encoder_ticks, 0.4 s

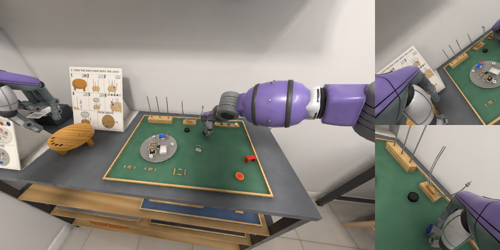R joints 127 33 -114 92 62 -46 61, 622 -90 33, 0 0 -100, 97 24 0, 5, tips 15 33 124, 16 62 125, 6 44 67, -10 40 59. L joints 130 89 -69 124 90 -82 28, 421 332 250, 1 0 -100, -99 15 0, 16, tips 15 -25 124, 15 -69 126, 7 -44 74, -10 -40 66. Torso joints 386. Base. Head 0 39. Camera 186 0 427, 78 0 -63, 0 -100 0
3497,2425,751,3093,2757,1523,2740,5,15,33,124,16,62,125,6,44,67,-10,40,59,3523,3063,1262,3464,3077,1111,2366,16,15,-25,124,15,-69,126,7,-44,74,-10,-40,66,386,0,0,2048,2048,2492

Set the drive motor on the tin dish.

3550,2425,757,3113,2863,1544,2601,0,17,52,117,19,44,118,6,44,64,-10,41,57,3524,3063,1263,3463,3077,1111,2365,17,15,-25,125,15,-68,126,7,-44,73,-10,-40,66,386,0,0,2048,2049,2492
